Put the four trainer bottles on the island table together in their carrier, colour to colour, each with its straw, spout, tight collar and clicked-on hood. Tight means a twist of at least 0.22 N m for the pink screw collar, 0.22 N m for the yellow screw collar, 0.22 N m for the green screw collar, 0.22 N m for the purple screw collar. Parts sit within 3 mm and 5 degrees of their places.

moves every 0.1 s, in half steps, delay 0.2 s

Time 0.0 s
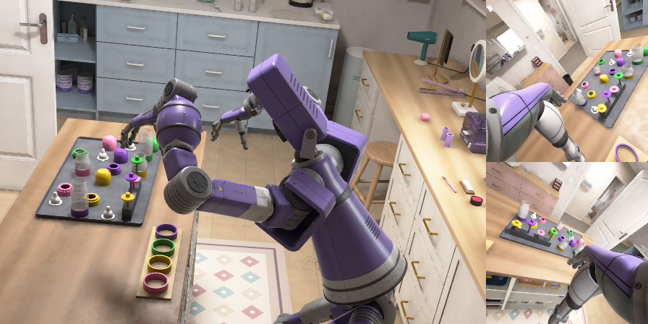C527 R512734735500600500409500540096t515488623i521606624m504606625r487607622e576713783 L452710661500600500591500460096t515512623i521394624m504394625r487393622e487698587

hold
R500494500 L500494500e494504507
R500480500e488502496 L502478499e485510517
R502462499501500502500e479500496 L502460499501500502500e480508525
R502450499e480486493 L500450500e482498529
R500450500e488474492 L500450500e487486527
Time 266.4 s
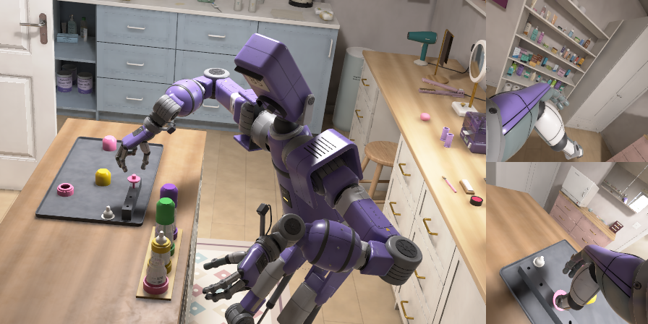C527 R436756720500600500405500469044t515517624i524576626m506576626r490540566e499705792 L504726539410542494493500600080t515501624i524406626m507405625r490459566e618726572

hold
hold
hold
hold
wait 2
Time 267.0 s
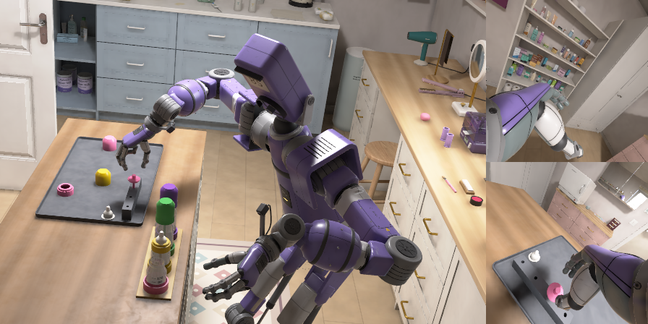C527 R436757722500600500405500470044t515517624i524576626m506576626r490540566e501705793 L504726539410542494493500600080t515501624i524406626m507405625r490459566e618726572

R500510500t500505500i500494500m500494500
R500518500
R500520500t500505500i500494500m500494500
R500520500t500504500i500494500m500494500
R500518500t500504500i500494500m500494500
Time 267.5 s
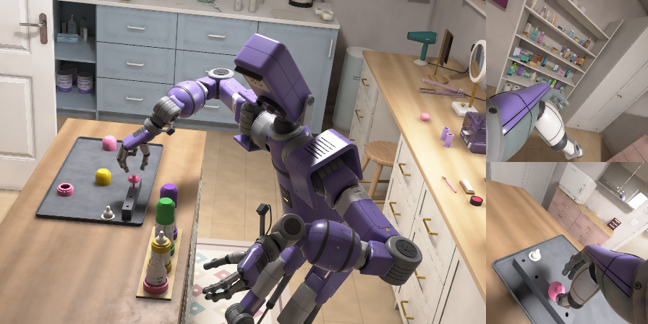C527 R436760722500600500405500470034t515522624i524570626m506570626r490540566e501705792 L504726539410542494493500600080t515501624i524406626m507405625r490459566e618726572

R500516500t500504500i500494500m500494500
R500514500t500505500i500493500m500494500
R502514499t499505500i500494500m500494500
R500514500t499505500i500493500m500494500
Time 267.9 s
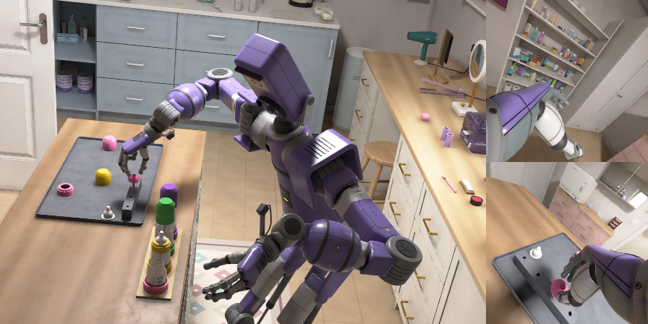C527 R436764722500600500405500470022t516526625i524563626m506563626r490540566e500705792 L504726539410542494493500600080t515501624i524406626m507405625r490459566e618726572

R500512500t500505500i500493500m500494500
R500508500t500505500i500493500m500494500
R500506500t500505500i500493500m500494500
Rt500501499i499497499m500498499
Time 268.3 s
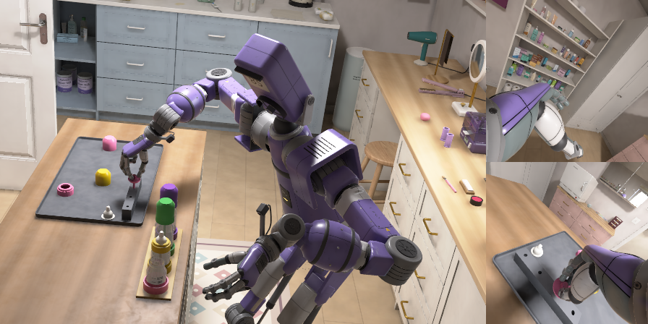C527 R436766722500600500405500470009t515532625i524555626m506556626r490540566e500705792 L504726539410542494493500600080t515501624i524406626m507405625r490459566e618726572

R500504500500502500500t501507498i499497498m500497498
Rt501513496i498495498m499495497r500500497
Rt502516495i498494498m499494497
Rr500500497
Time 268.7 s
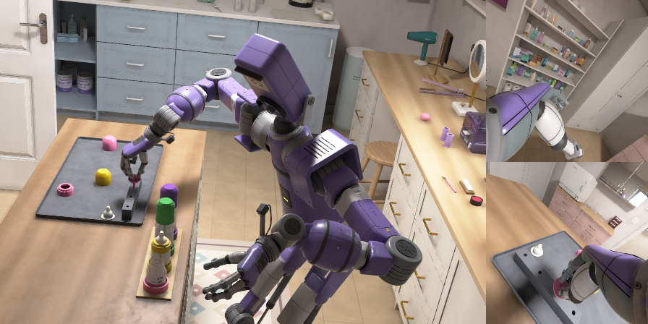C527 R436767722500600500404500471006t515533624i524553625m506555625r490540565e500705792 L504726539410542494493500600080t515501624i524406626m507405625r490459566e618726572

Ri498492497m500492496r500500497
Rt501514496
Rr500500497
R500496500
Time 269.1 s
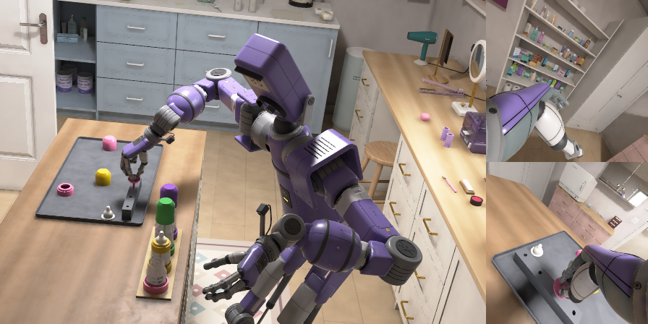C527 R436767722500600500404500471005t515534624i524552626m506555625r490540561e500705792 L504726539410542494493500600080t515501624i524406626m507405625r490459566e618726572

R500476500r500501497
R500450500t500512496i499494498m499493497
R500424500t500510497i499495498m499495498r500501498
R501404497r500501498
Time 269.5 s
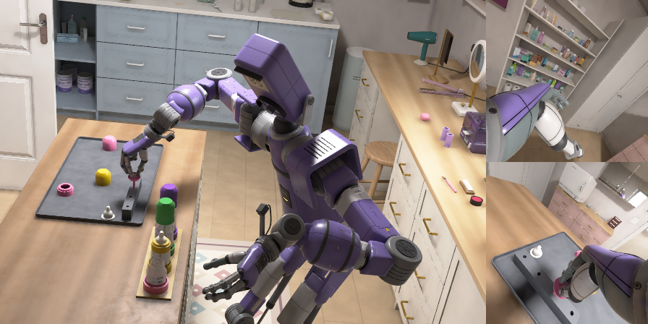C527 R436761722500600500404500471005t515534624i524552626m506555625r490541558e501705792 L504726539410542494493500600080t515501624i524406626m507405625r490459566e618726572

R501398482t500511497m500494497
R504402462500498500500t501512496i498494498m500493497r500501499
R506422435502490499500t501514495m500492496
R508442414502482499500i498493497
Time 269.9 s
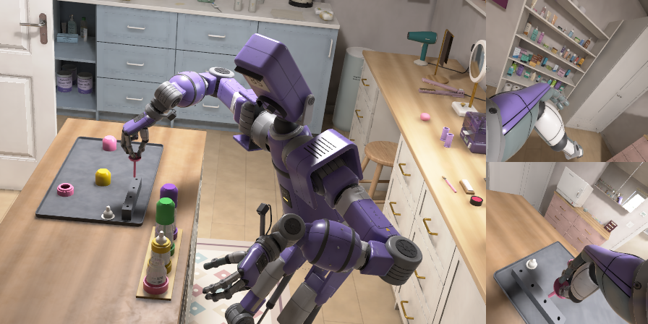C527 R436740718500600500404500471005t515534624i524552626m506555626r490542556e497704791 L504726539410542493493500600080t515501624i524406626m507405625r490459566e618726572

R508464399500476500500t501512497i499494498m499493497r500501500
R510480394500476500500t500510497i499495498m499494497
R512488393500478500500e422482433
R512494393500480500500e430478431
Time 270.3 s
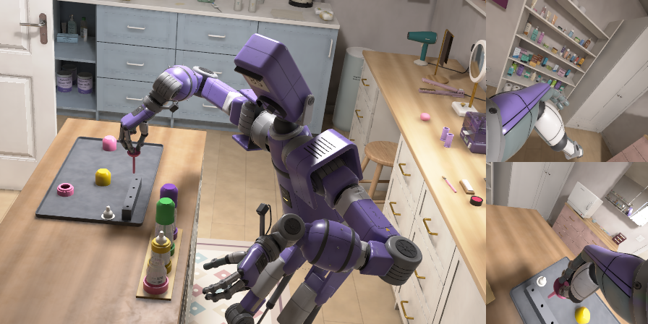C527 R438731698500600501410500456005t515534624i524552626m506555626r490543556e479702779 L504726539410542493493500600080t515501624i524406626m507405625r490459566e618726572

R516496392498480501500
R518500393498480501500
R524502395498482501500
R527506393500482500500
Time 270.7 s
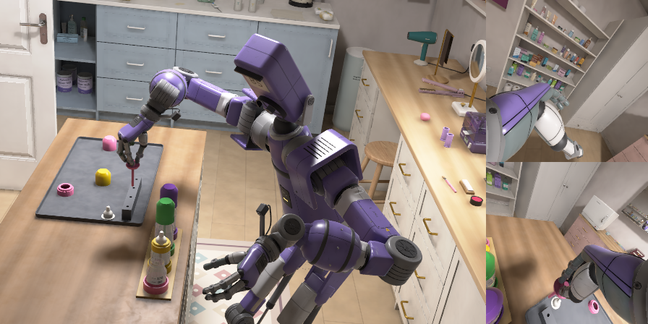C527 R441730674500600500418500443005t515534624i524552626m506555626r490543556e465698762 L504726539410542493493500600080t515501624i524406626m507405625r490459566e618726572

R531508396500482500500e461492410
R535510397498480501500e469490409
R536512399498476501500t501511497e476494415
R539512400500474500500t501512496i498494498m500493497e480500411
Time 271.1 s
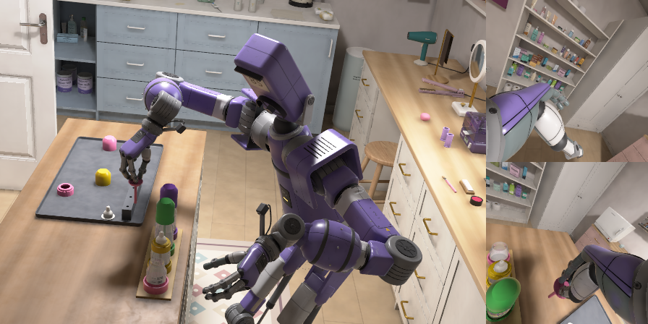C527 R449733648500600501429500430005t515534624i524552626m506555626r490543556e456696742 L504726539410542493493499600080t515501624i524406626m507405625r490459566e618726572

R539512401500474500500t501511497i499495498m500494497e487502410
R542518403497474499500t501512496i498494498m500493497e493506410
R545518404497474499500t501513495m500492496e498508412
R545516406498474501500t501514495i498493497e503506414
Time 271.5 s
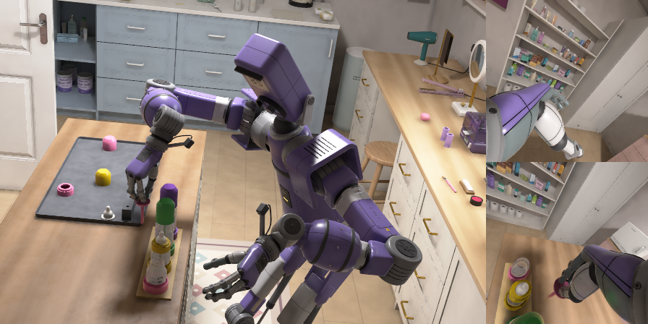C527 R458736627500600501444501417005t515534624i524552626m506555626r490543556e452696722 L504726539410542493493500600080t515501624i524406626m507405625r490459566e618726572

R545518410498478501500
R541518420498480501500t501514496
R529514440498484501500i498494498
R519508462498490501500
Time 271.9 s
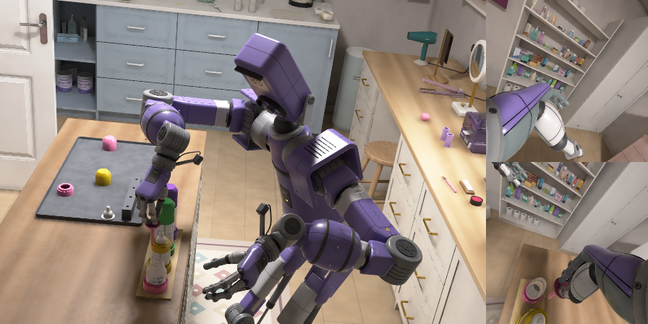C527 R467739608500600501458501409004t515534624i524552625m507555626r490543556e454698704 L504726539410542493493500600080t515501624i524406626m507405625r490459566e618726572

R508502484
R502500495t500510497i499495498m499494497
R500500500
hold
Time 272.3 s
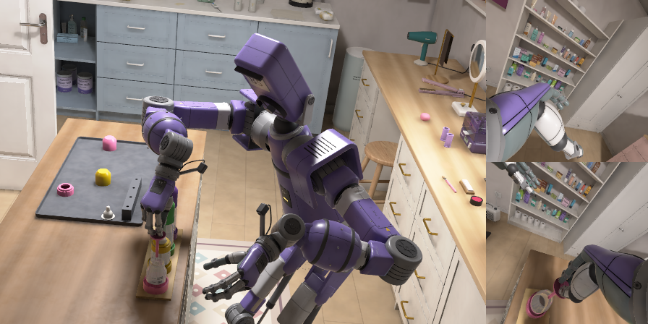C527 R468740604500600500461500408005t515534624i524552626m507555626r490543556e455699699 L504726539410542494493500600080t515501624i524406626m507405625r490459566e618726572

hold
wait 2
R501514502
R503530501
R503550501
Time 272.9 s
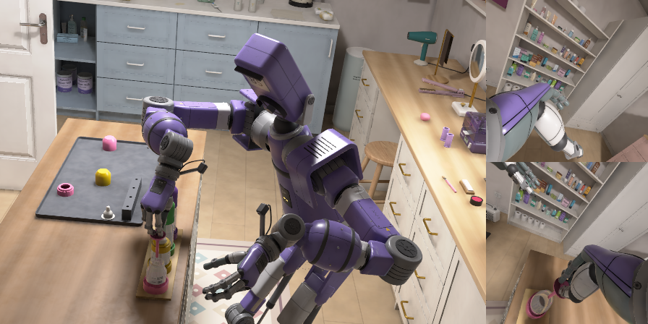C527 R468740604500600500461500408005t515534624i524552626m506555626r490543556e455700699 L504726539410542494493500600080t515501624i524406626m507405625r490459566e618726572

R500560500e498528501
R500560500e499526503
R500552500
R500542500
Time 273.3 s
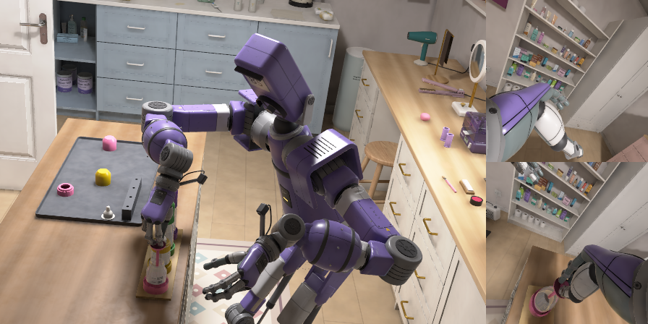C527 R469752605500600500461500408005t515534624i524552626m506555626r490543556e455706699 L504726539410542494493499600080t515501624i524406626m507405625r490459566e618726572

R500536500
R500526500
R501520502
hold
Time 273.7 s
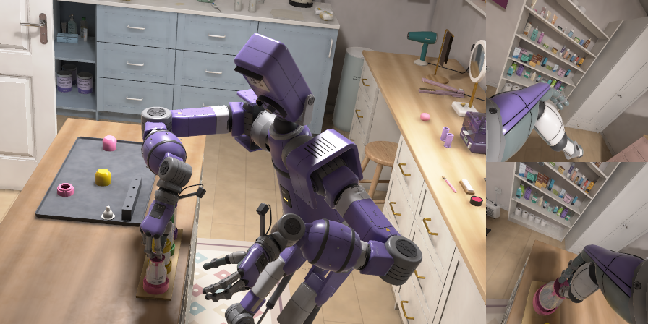C527 R469760605500600500461500408005t515534624i524552626m506555626r490543556e455710699 L504726539410542494493500600080t515501624i524406626m507405625r490459566e618726572

R500502500
hold
hold
R500498500t500505499i499498500m500497499
